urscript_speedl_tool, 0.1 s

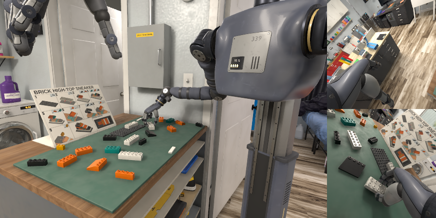R -72 334 1106, 0 100 -1, -97 0 -24, 27, tips 15 27 124, 24 69 125, 6 69 125, -10 40 64, -21 39 58. L -126 -26 276, 0 100 0, 84 0 55, 96, tips 15 12 123, 21 -106 124, 4 -106 125, -13 -107 122, -28 -104 102. Base. Camera 371, 0 21 98, 100 -2 0

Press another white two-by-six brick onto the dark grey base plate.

speedl(in_tool([0.055, 0.136, -0.104, -0.06, -0.06, 0.67]), a=5) # right
rq_move(225) # right
set_thumb([0.000, 0.000, 0.000]) # right
set_index([0.000, 0.000, 0.000]) # right
set_middle([0.000, 0.000, 0.000]) # right
set_ring([0.000, 0.000, -0.017]) # right
set_little([0.002, 0.000, -0.012]) # right
speedl(in_tool([0.000, 0.000, 0.000, 0.00, 0.00, 0.00]), a=5) # left
rq_move(0) # left
set_thumb([0.000, 0.000, 0.000]) # left
set_index([0.000, 0.000, 0.000]) # left
set_middle([0.000, 0.000, 0.000]) # left
set_ring([0.000, 0.000, 0.000]) # left
set_little([0.000, 0.000, 0.000]) # left
set_base([0.000, 0.000, 0.00])
